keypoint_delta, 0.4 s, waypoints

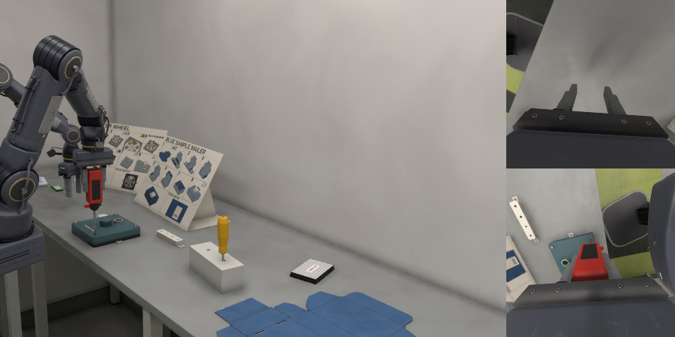R -480 456 1544, -1 100 -1, -83 -1 -56, 42. L -658 575 1873, 0 100 0, 30 0 95, 50. Base. Camera 651, 1 24 97, 100 -4 0

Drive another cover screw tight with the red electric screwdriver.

R499493499491499495513500511 L500500500 B500501500
